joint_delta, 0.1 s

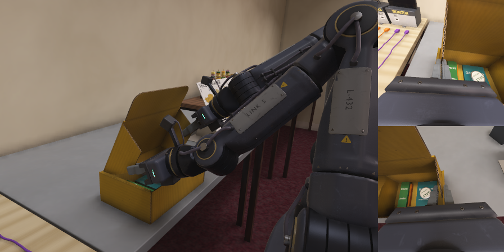R joints -46 10 -18 124 -77 32 85, 474 -118 156, 74 -1 -67, -2 -100 -1, 13. L joints -85 53 -76 136 -4 -31 38, 487 115 118, 92 0 -39, 0 -100 1, 2. Torso joints 374. Base. Camera 108 554 396, 46 -85 -28, -87 -49 5

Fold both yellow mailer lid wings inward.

R504498500498511495489517 L499503500499503502500498 B500500500
